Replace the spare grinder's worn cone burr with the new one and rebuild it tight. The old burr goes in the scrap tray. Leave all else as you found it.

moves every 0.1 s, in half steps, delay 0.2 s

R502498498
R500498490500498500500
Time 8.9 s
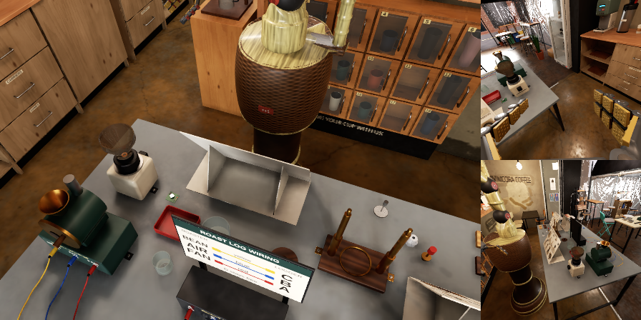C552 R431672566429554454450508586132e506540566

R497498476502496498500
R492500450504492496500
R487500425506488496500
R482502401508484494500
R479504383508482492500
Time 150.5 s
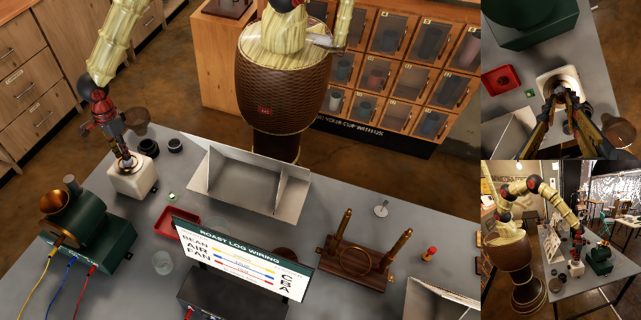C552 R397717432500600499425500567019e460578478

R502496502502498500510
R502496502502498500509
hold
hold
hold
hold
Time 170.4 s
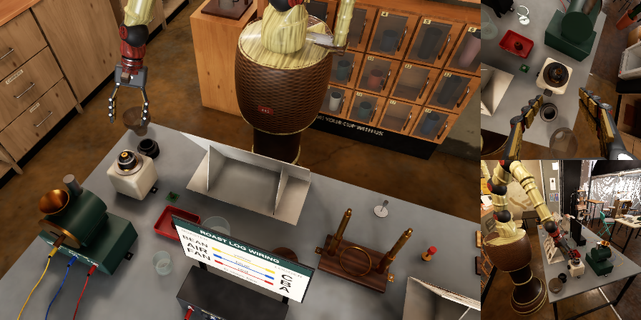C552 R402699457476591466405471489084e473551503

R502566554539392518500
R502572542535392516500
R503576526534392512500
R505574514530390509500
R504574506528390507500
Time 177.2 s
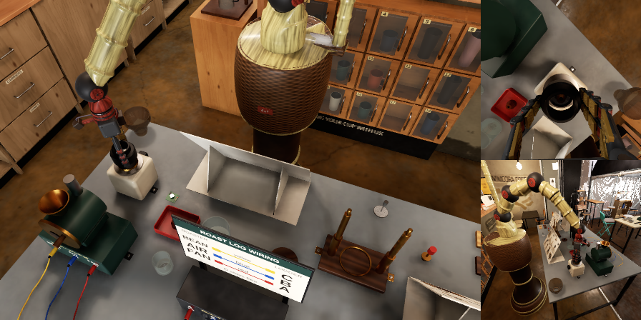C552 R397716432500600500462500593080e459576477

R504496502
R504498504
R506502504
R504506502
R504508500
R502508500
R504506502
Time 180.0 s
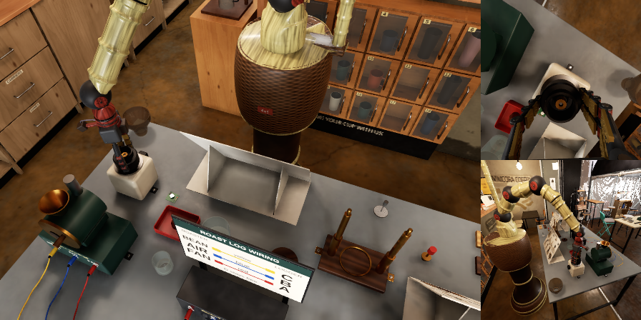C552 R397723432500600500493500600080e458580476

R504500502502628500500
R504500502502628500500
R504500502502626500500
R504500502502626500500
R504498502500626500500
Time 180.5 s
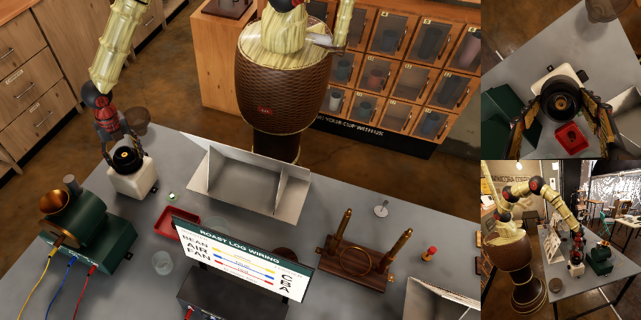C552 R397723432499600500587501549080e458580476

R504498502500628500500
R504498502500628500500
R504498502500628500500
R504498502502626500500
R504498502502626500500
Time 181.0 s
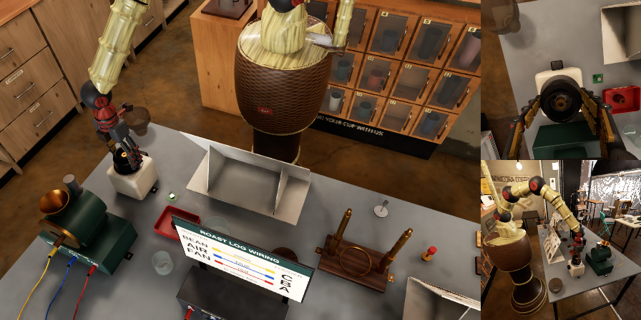C552 R397723432500600500582500443080e458580476

R504498502502628502500
R504498502502628502500
R504498502504626502500
R504498502504626500500
R504498502504628500500
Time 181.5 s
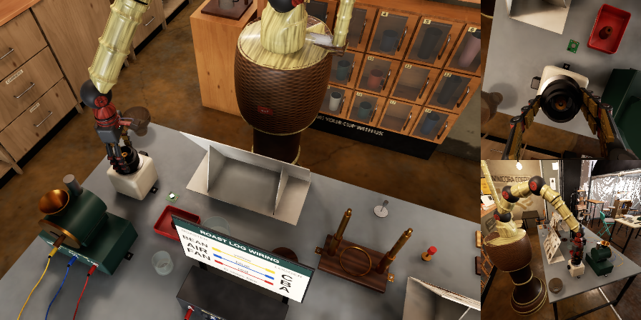C552 R397723432500600499484499401080e458580476

R504498502504628500500
R504498502504626498500
R504498502502626498500
R504498502502628498500
R504498502502628498500
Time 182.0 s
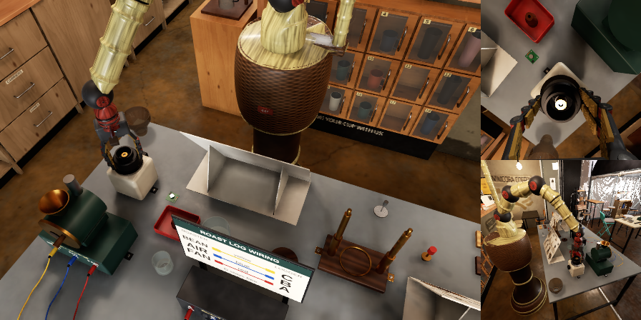C552 R397724432499600499404498471080e458580476

R504498502500620498500
R504498502500578498500
R504498502500532498500
hold
hold
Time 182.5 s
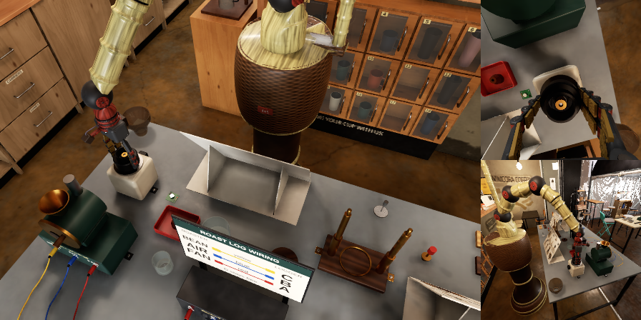C552 R397724432499600500424499565080e458580476

R504496502500500500500
hold
hold
hold
R502496502500500500511
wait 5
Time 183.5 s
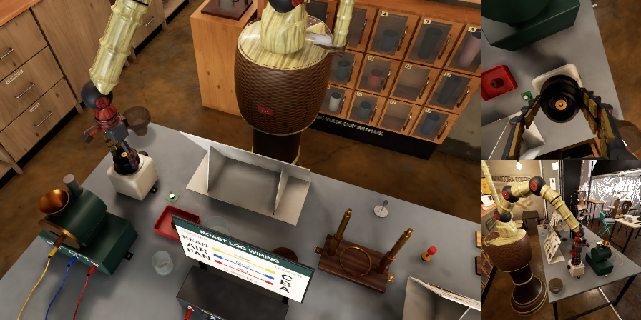C552 R397724432499600500426499567082e458580476

R502496500500496500500
R504496500500464498500
R504496500498424498500
R502496500498396500500
R502496502498384500500
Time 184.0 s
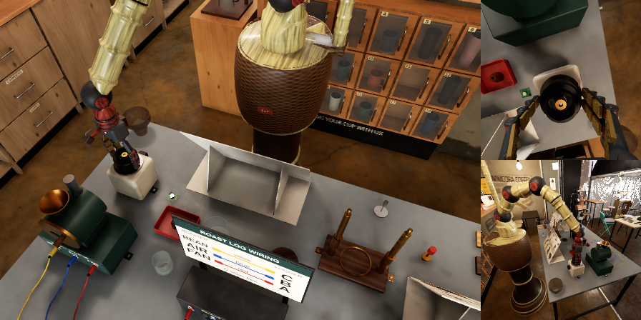C552 R397724432500600500416500554091e458581476

R504496502500378500500
R504496502500376498500
R504496500498376498500
R502496502498378498500
R502496502498378500500
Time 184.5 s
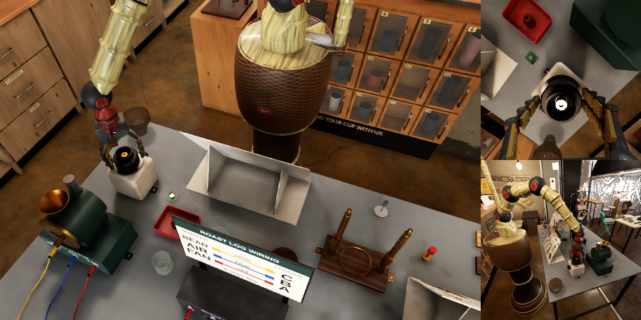C552 R397724432500600500411500455091e458581476

R502494502498376500500
R502494502498376500500
R502496502500376500500
R502498502500378500500
R504496500500378500500
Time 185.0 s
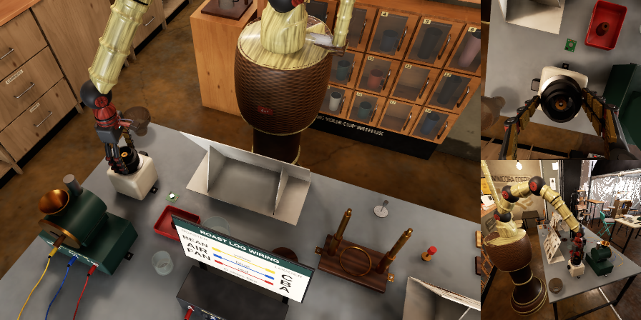C552 R397723432500600500499500400091e458581476

R502496500498376498500
R504496500498376498500
R502496502498376500500
R502496502498378500500
R502494502500378500500
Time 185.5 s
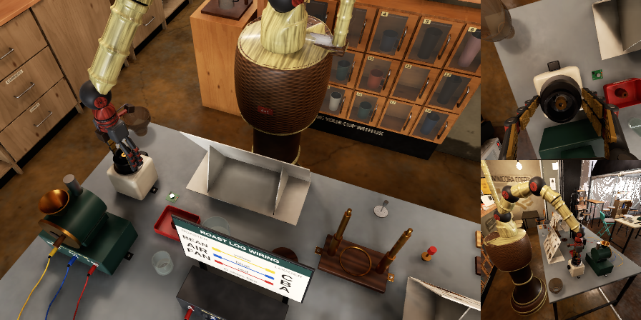C552 R397724432500600500588500452091e458581476

R504496502500376500500
R504496500498376500500
R504496500498376500500
R502494500498404500483
R502496502500450500500
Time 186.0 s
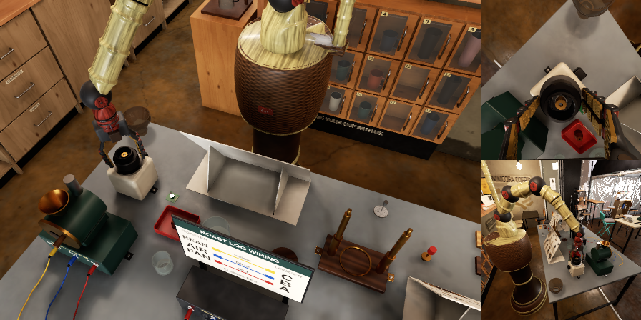C552 R397724432500600500583500556091e458581476

R502496502500486500500
hold
hold
hold
hold
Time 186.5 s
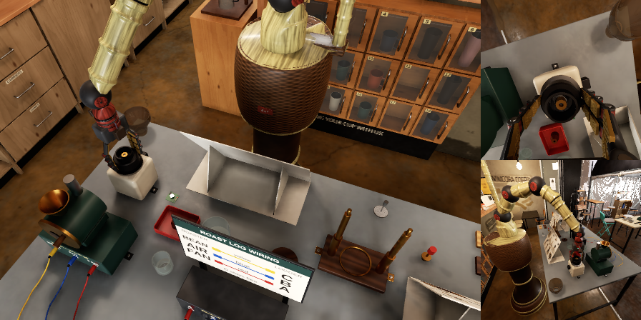C552 R397723432500600500560500580082e458581476

hold
R504496502500526500500
R504496502500572500500
R504496502500608502500
R504496500502622502500
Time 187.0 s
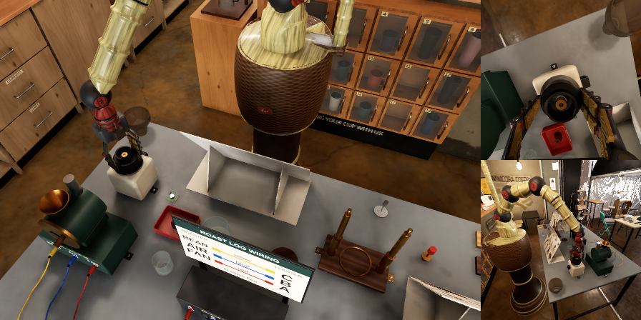C552 R397723432500600500569500572080e458581476

R504496500502624502500
R502496500502624502500
R502496500500624502500
R502496500500624502500
R502496500502624502500
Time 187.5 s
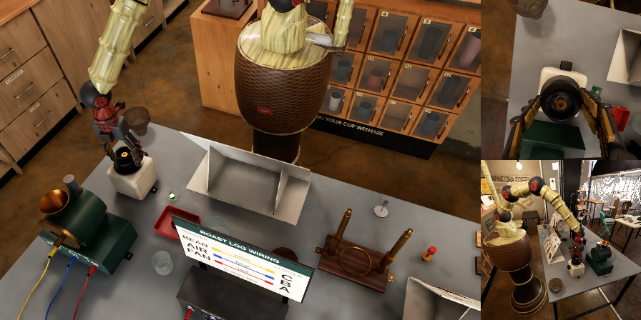C552 R397723432500600500597500474080e458581476

R502496500502622502500
R502496500502622502500
R502496500504624502500
R502496500504624502500
R502496500504624502500
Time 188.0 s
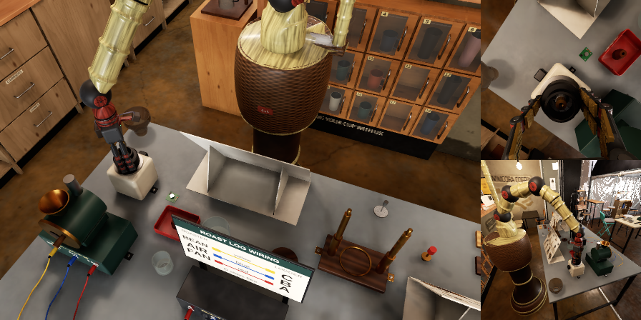C552 R397723432501600499522499402080e458581477

R500496500506624502500
R500496502506624500500
R500496502506622498500
R500496502504622498500
R502496502504624498500
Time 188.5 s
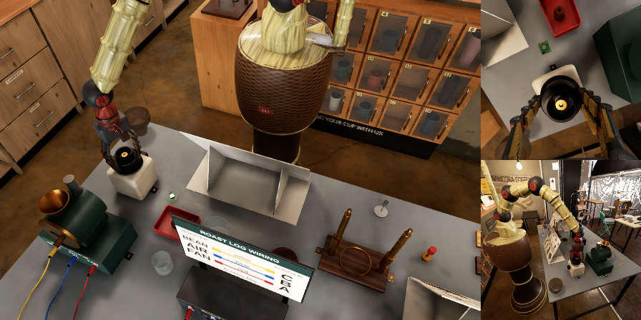C552 R397724432499600498423498436080e458581477

R502496502504624498500
R502496502502624496500
R502496502500624498500
R502496502500598498500
R502496502500550498500
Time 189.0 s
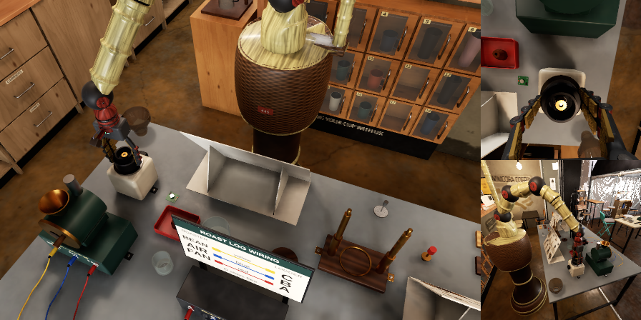C552 R397724432499600500408499538080e459581476

R502496502500514498500
hold
hold
R502496504498500498510
hold
hold
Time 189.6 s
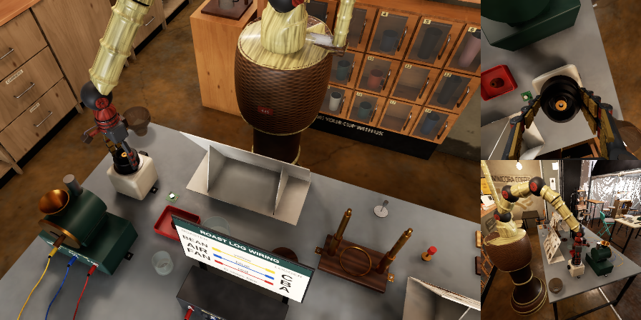C552 R397724432499600500425499567080e458581476

hold
hold
R504496500500498500500
R504496498500490500500
R504496500500452500500
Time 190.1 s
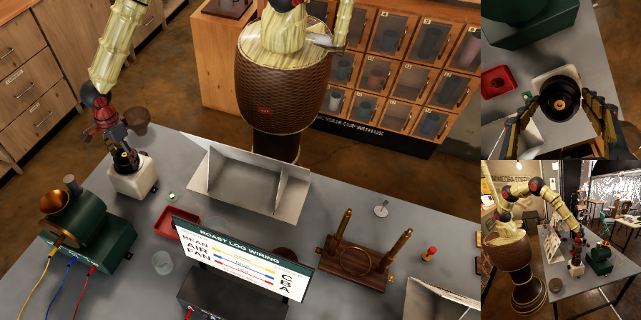C552 R397724433500600500426500567090e458581477

R504496500500408500500
R504496502498382500500
R502496502498376500500
R502496502498376500500
R502496502500376498500
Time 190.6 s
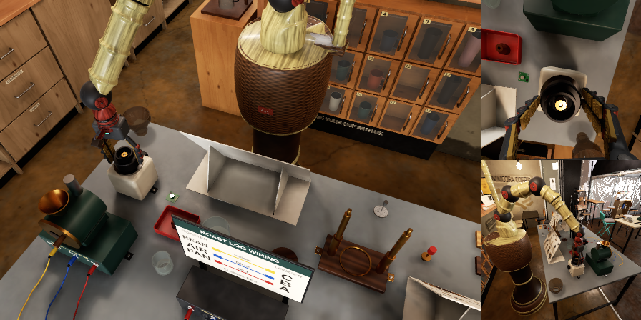C552 R397724432500600500400500508090e458581476

R504496502500376498500
R504496500498376500500
R504496500498376500500
R502496502498376500500
R502496502500378498500
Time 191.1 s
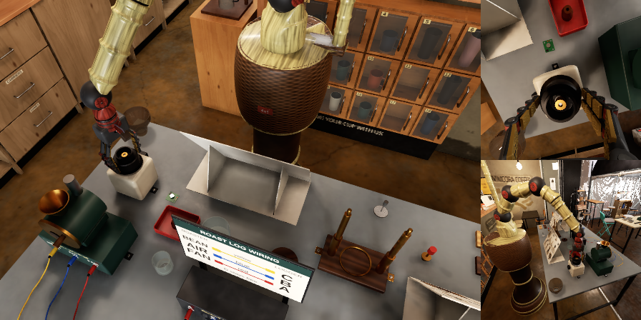C552 R397724432500600500447500415090e458581476

R502496502500378498500
R502496500498376500500
R502496502498376500500
R504496502498378500500
R504496502498378500500
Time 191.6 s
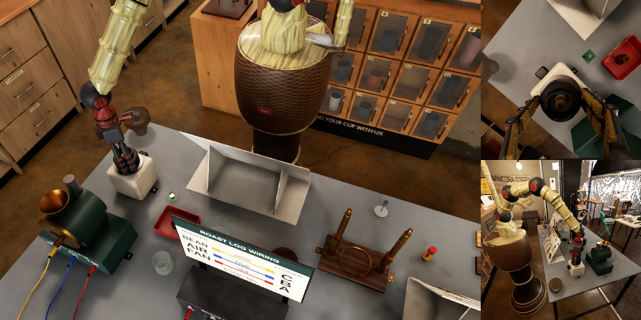C552 R397724432500600500551500414090e458582476

R502496500498376500500
R502496502500376500500
R502496500500376500500
R504496500498376500500
R502496500498376500500
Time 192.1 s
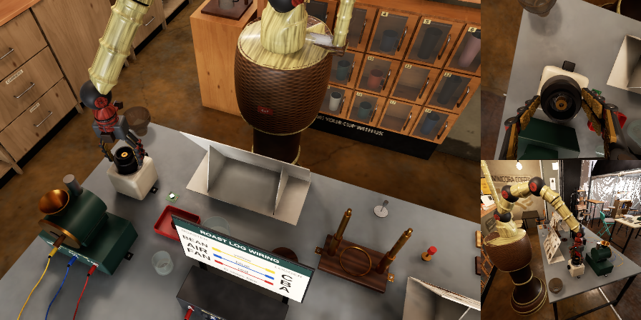C552 R397724432500600500600500505090e458581476

R502496502498386500484
R502496502500426500500
R504496502500470500500
hold
hold
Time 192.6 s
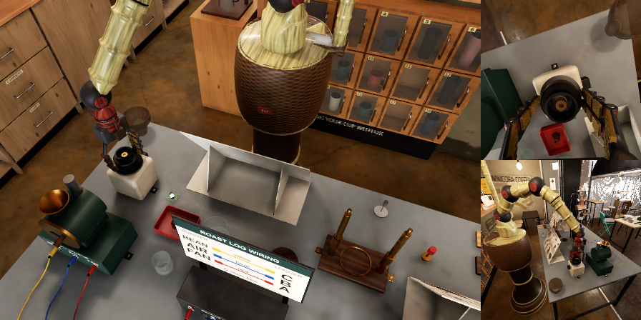C552 R397724432500600500560500580090e458582476

hold
hold
hold
hold
hold
hold
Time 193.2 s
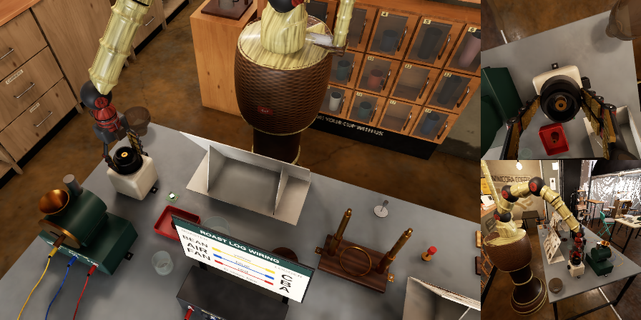C552 R397724432500600500560500580084e458581476

hold
R504496502500508500500
R504496502500548500500
R504496502502592500500
R504496502502618500500
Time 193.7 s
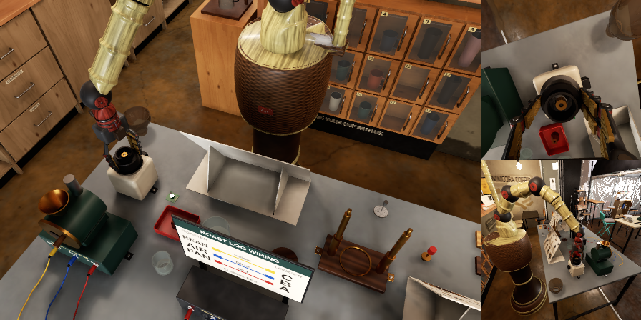C552 R397724432500600500561500579080e458581476

R504496502502624500500
R502496502502624500500
R502496500502624500500
R502496500502624502500
R502496500502624502500
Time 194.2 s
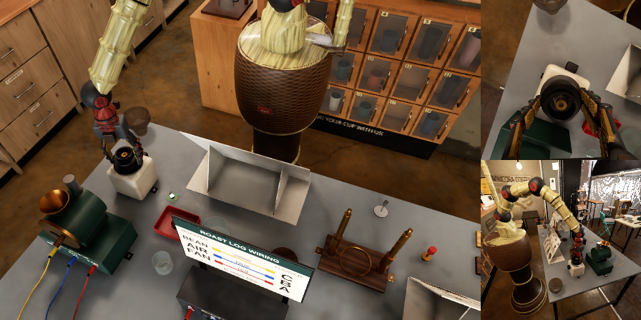C552 R397724432500600500600500496080e458581477

R502496500502624502500
R502496500502622502500
R502496500502622502500
R502496500504624502500
R502496500504624502500
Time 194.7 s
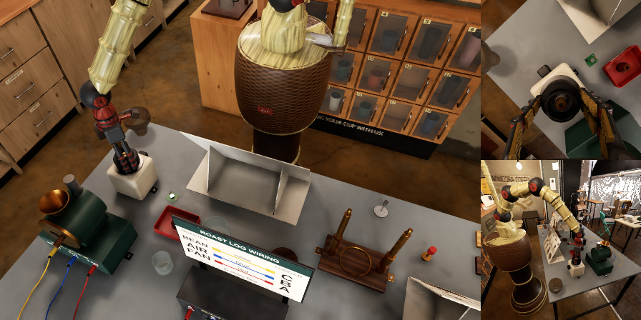C552 R397724432501600499542499409080e458582477

R502496500506624502500
R502496500506624500500
R502496500506624500500
R502496500504622498500
R502496502504622498500
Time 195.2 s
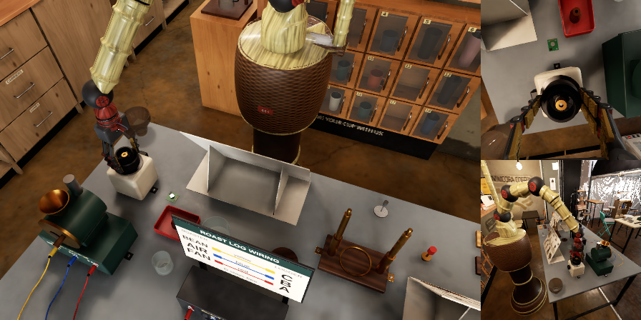C552 R397724432499600498439498421080e458581477

R502496502502624498500
R502496502502624498500
R502496502500624498500
R502494502500616498500
R502494502500576498500
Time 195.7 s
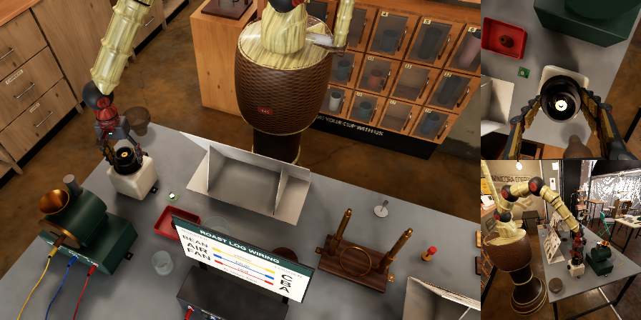C552 R397724432498600500402499517080e459581476

hold
hold
hold
R502494502500500498510
hold
Re490502494
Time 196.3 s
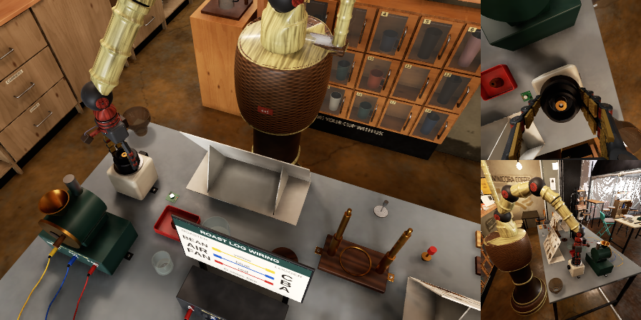C552 R397724432499600500425499566080e459582476

hold
hold
hold
R504498500498474500500
R504498500498428500500
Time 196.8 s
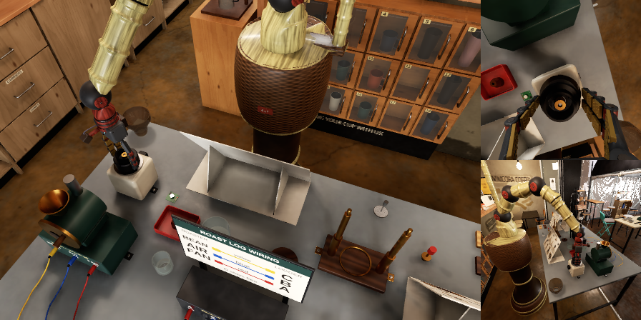C552 R397724432500600500425500566090e458581476

R504496502498390500500
R504496502500378500500
R502496502500376500500
R502496502498376498500
R502496502498376498500
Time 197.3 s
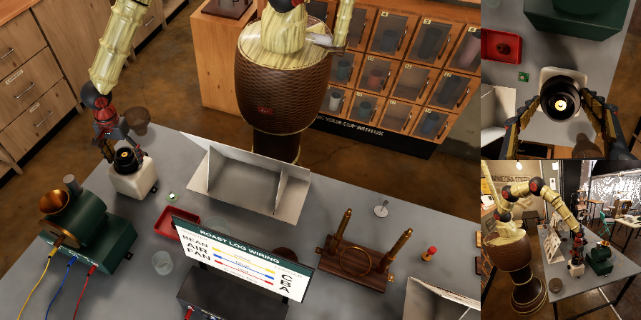C552 R397724432500600500400500508090e458581476

R504496502498376500500
R504496502498376500500
R504496502500378500500
R502496502500378500500
R502496500500376500500
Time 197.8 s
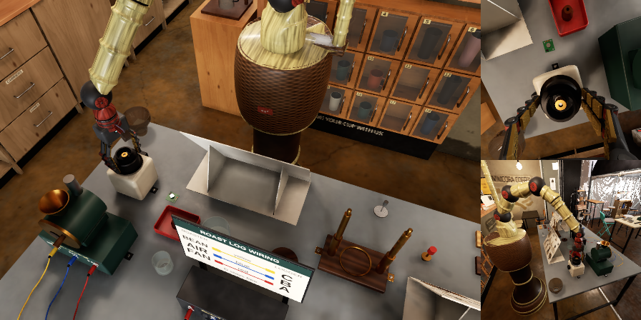C552 R397724432500600500447500415090e458581476

R502496500498376498500
R502496500498376498500
R502496502498378500500
R502496502498378500500
R504496502500376500500
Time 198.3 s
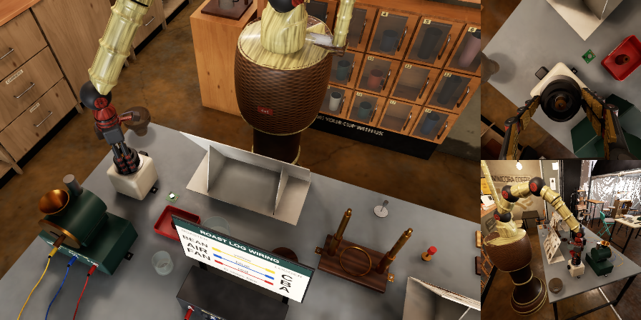C552 R397724432500600500551500414090e458582476

R504496502500376500500
R504496500498376500500
R502496500498378500500
R502496502498378500500
R502496502498376500500
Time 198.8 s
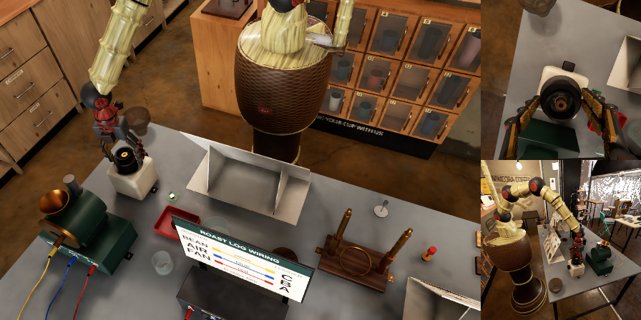C552 R397724432500600500600500505090e458582476

R504496502500402500477
R504496500500448500500
R504496500
hold
hold
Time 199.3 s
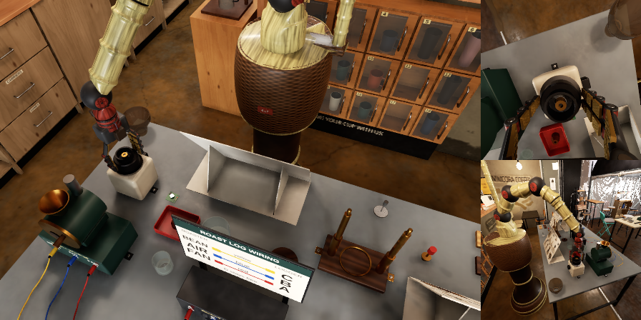C552 R397724432500600500560500580090e458582476

hold
hold
hold
hold
hold
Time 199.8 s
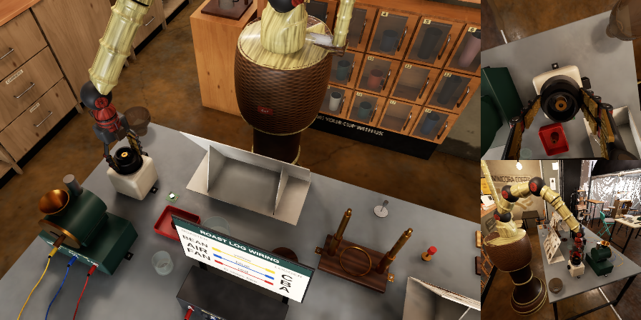C552 R397724432500600500560500580081e458582476

R502496502500526500500
R502496502500572500500
R502496502500608500500
R502496502502620502500
R502496500502622502500
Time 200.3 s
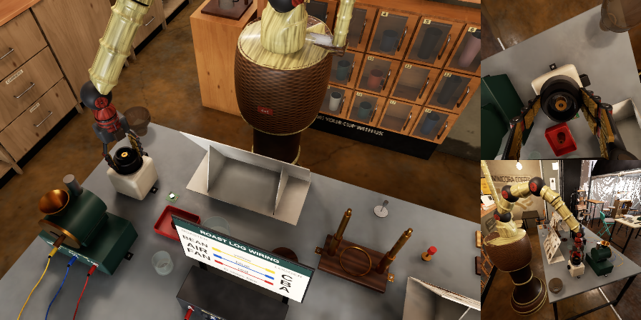C552 R397724432500600500576500565080e458582476

R502496500502622502500
R502496500502622502500
R502496502502622502500
R502496502502622502500
R502496502502622502500
